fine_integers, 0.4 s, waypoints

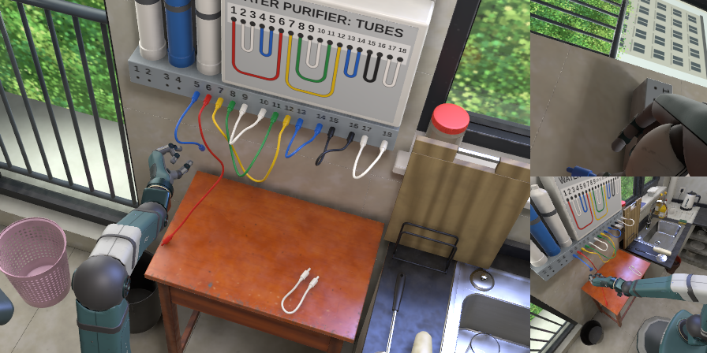R 647 142 321, 90 -30 -33, 41 84 35, 17, tips 15 24 124, 15 69 125, 6 43 74. Base. Camera -333 -455 1649, 59 22 -78, 40 -91 4
64704,14229,32074,6538,17946,402,1667,1510,2446,12403,1549,6899,12527,590,4326,7405,0,0,0

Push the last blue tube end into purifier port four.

64501,14101,31716,6453,18309,106,1630,1519,2434,12402,1534,6915,12524,580,4330,7400,12,0,-2
